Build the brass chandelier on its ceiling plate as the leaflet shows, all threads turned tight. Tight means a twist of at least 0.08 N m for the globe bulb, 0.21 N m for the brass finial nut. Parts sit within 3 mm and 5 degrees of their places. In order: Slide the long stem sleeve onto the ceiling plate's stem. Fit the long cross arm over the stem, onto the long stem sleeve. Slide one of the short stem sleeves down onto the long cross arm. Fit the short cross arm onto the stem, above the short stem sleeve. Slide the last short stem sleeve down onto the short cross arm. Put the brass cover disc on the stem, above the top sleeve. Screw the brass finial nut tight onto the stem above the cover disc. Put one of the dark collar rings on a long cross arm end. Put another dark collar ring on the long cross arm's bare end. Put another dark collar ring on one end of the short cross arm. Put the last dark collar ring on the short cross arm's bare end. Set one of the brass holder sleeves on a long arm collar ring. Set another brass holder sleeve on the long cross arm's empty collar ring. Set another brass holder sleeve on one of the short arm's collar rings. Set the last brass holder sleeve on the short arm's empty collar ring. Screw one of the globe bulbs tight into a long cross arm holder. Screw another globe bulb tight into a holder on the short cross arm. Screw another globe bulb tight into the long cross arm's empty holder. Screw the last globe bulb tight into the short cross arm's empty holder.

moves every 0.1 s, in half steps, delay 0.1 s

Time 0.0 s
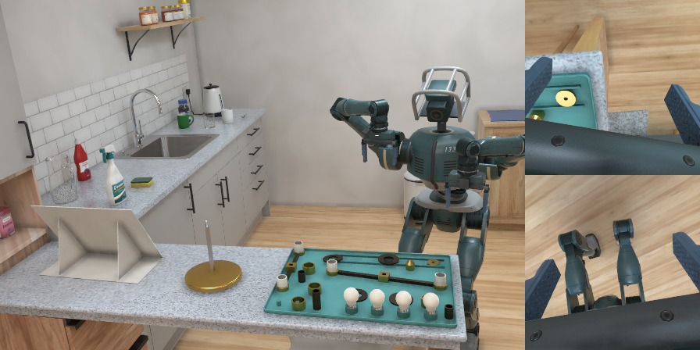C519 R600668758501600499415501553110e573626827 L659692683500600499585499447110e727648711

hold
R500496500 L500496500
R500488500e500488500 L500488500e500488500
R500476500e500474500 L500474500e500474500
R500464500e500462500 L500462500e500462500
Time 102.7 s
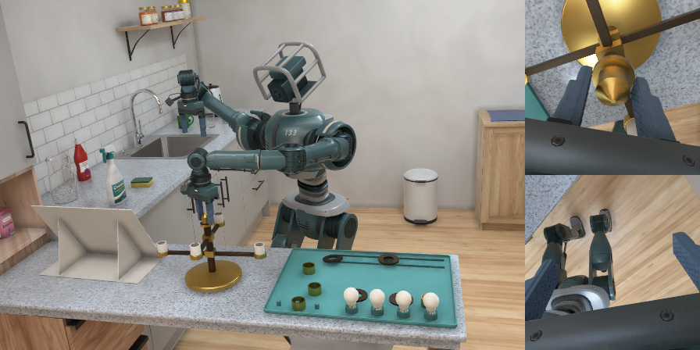C519 R421625763500600499430501571110e417596834 L436677667499600500415499553039e511627662

L502500499502382499500
L500500500500380497500
L500500500500380497500
L500500500499400498480
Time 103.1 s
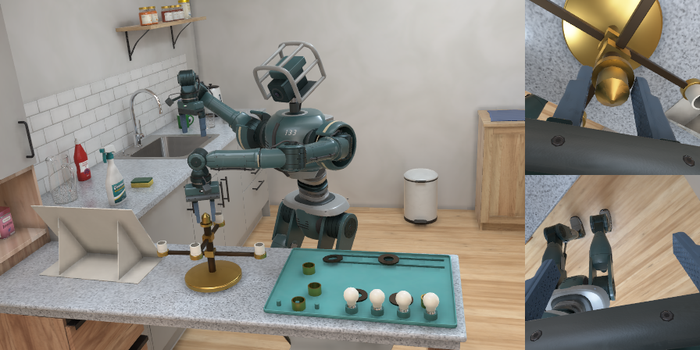C519 R421625763500600499430501571110e417596834 L436677667500600500405500469039e511625663

L500500500500444500500
hold
hold
L500500500500518500500
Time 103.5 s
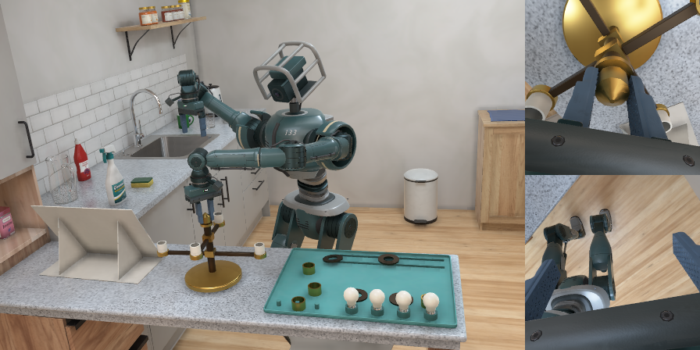C519 R421625763500600499430501571110e417596834 L436677667499600500415499447029e511625663

L500500500500562500500
L500500500500600500500
L500500500500616503500
L500500500500618503500
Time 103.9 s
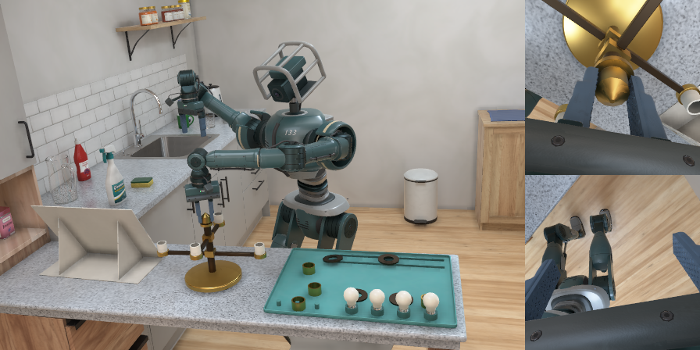C519 R420625763500600499430501571110e417596834 L436677667500600500400500505029e511626663

L500500500500618503500
L500500500500620503500
L500500500500620503500
L500500500501618504500
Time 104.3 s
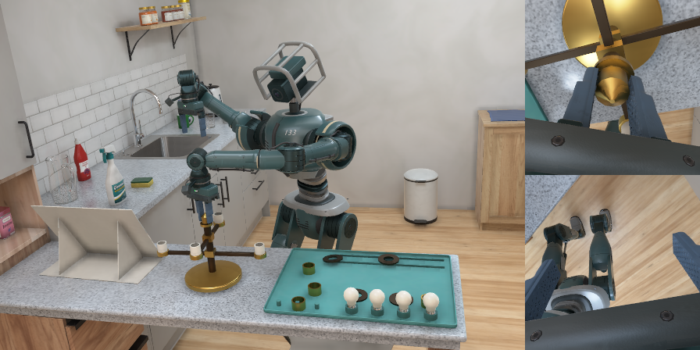C519 R420625764500600499430501571110e417596834 L436677667500600499439501579029e510627663

L500500500501618504500
L502500499501618502500
L502500499501618502500
L502500499501618502500
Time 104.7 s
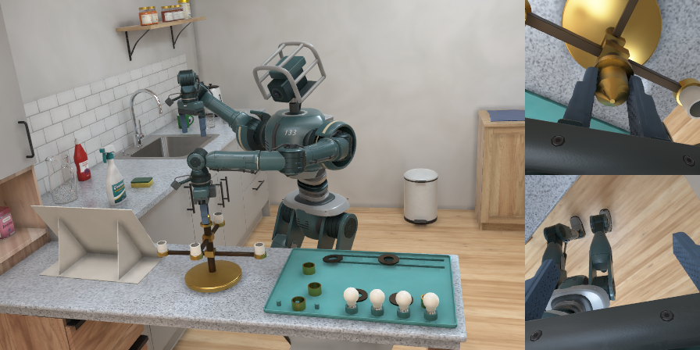C519 R420625764500600499430501571110e417596834 L436678667500600499520501598029e511629662

L502500499501618502500
L502500499501618502500
L500500497500618503500e502496499
L500500497500620503500
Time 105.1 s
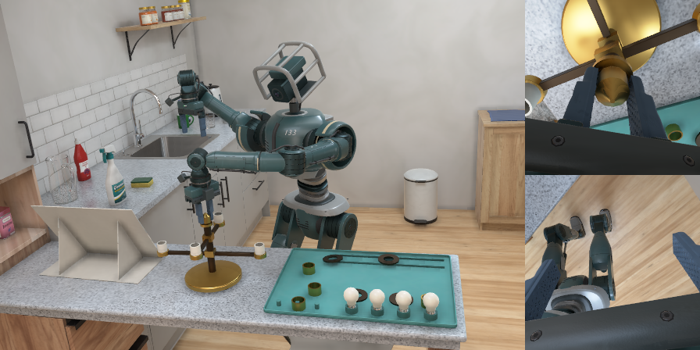C519 R421625764500600499430501571110e417596834 L436678667500600500587500549029e511629662

L500500497500618503500
L500500497500618503500
L500500497498618504500
L499500496498618504500
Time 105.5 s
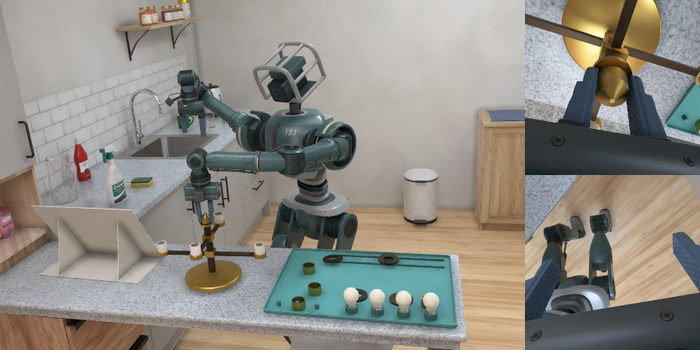C519 R421625764500600499430501571110e417596834 L436678667501600500594500466029e510629663

L499500496500618503500
L499500496501618504500
L497500497501618504500
L499500498501602504500
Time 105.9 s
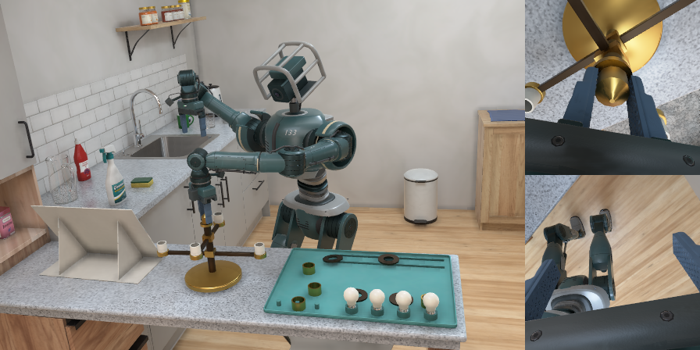C519 R421625764500600499430501571110e417596834 L436678667500600499536499407029e510630662

L499500498501558502500
hold
hold
L499500498501500502510
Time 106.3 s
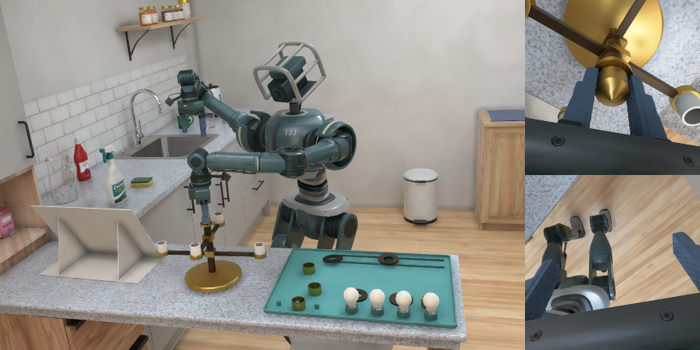C519 R421625764500600499430501571110e417596834 L436678667500600499511499401029e511630662

hold
hold
hold
L500500500500496500500
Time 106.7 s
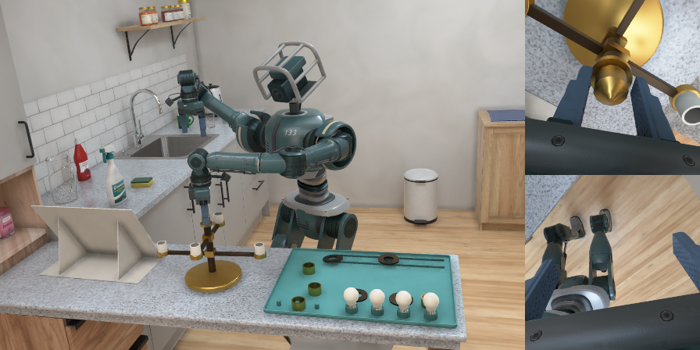C519 R421625763500600499430501571110e417596834 L436678667499600500510500401039e511630662

L500500500502460499500
L500500500502414499500
L500500500502388499500
L500500500502382499500
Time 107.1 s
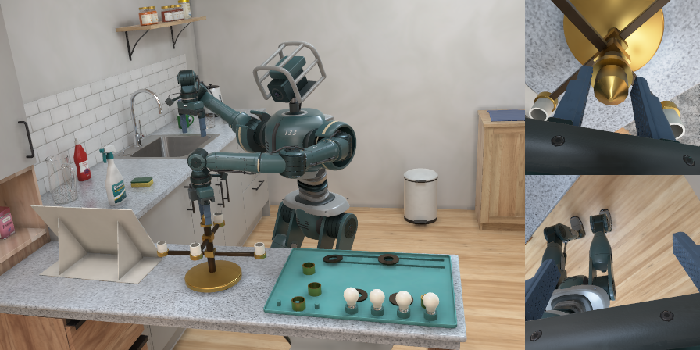C519 R421625763500600499430501571110e417596834 L436678667499600500558500418039e511630662

L500500500500382497500
L500500500500382497500
L498500501500380500500
L500500500500380500500
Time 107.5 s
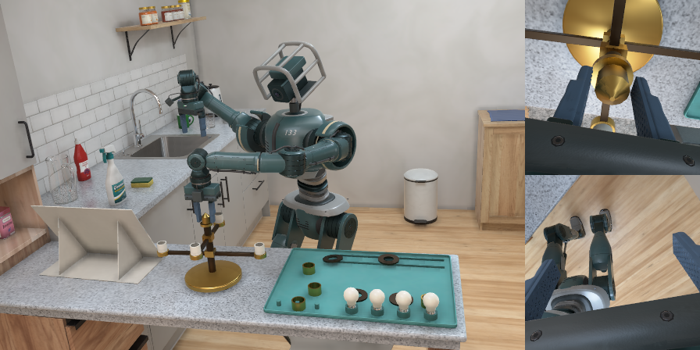C519 R421625764500600499430501571110e417596834 L436678667499600500600501491039e511630662

L500500500502382499500
L500500500502380499500e503488500
L500500500502380499500
L500498500502382499500
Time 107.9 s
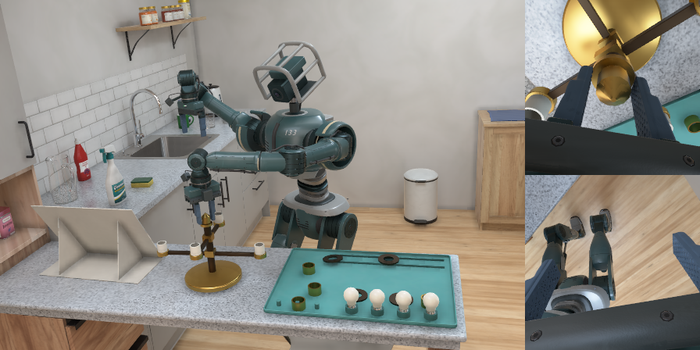C519 R421625763500600499430501571110e417596834 L436678667499600500571500570039e511628662

L500500500500382497500
L500500500500380497500
L500500500502380499500
L500500500500382500500
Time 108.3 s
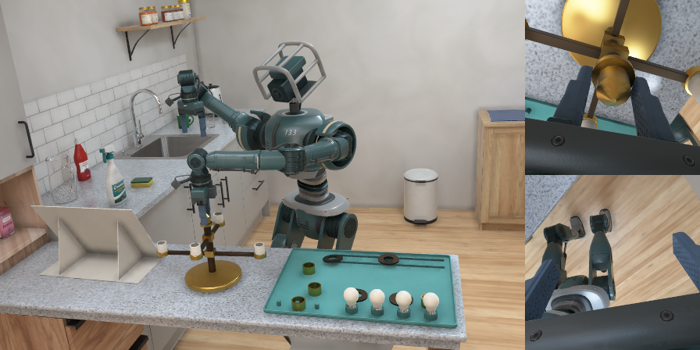C519 R421625764500600499430501571110e417596834 L436678667499600500493500600039e511627662

L500500500499382498500
L500500500500382497500
L500500500502380499500
L500500500502380499500
